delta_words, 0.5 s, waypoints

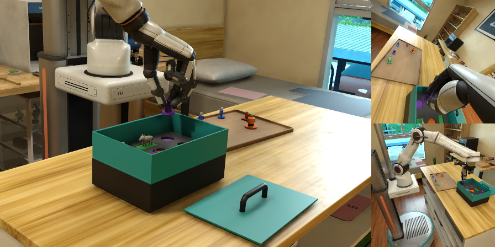R -25 286 1069, 4 100 1, 94 -5 34, 4, tips 21 53 176, 34 78 178, 9 79 178, -15 61 79, -31 60 72. Base. Camera 1314, 2 31 95, 100 -6 0

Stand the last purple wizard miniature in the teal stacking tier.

R down 33 tipaway 0 close 4t501507498i499496498m499497498r500501500l501500500 B500500500
